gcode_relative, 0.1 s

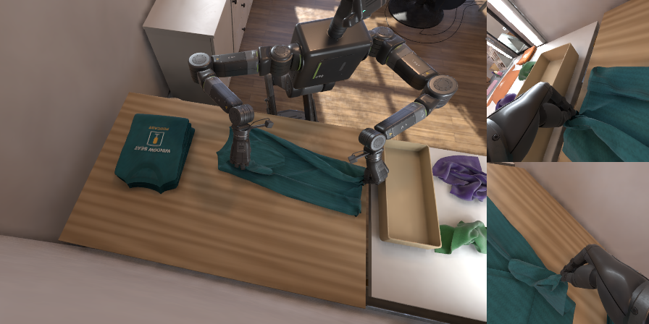R 403 -457 122, 0 0 -100, 96 -27 0, 0, tips 15 43 125, 22 51 126, 7 51 127, -13 47 122, -28 48 109. L 572 37 52, 0 0 -100, -94 -35 0, 0, tips 12 -48 123, 22 -47 125, 1 -51 127, -13 -47 122, -28 -49 110. Base. Camera 805 -544 1070, -39 8 -92, 22 97 -1

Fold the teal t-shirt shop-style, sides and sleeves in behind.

T1 G91 G1 X5.9 Y-3.5 Z-1.8 A0.1 B0.1 C-2.6 S0.0
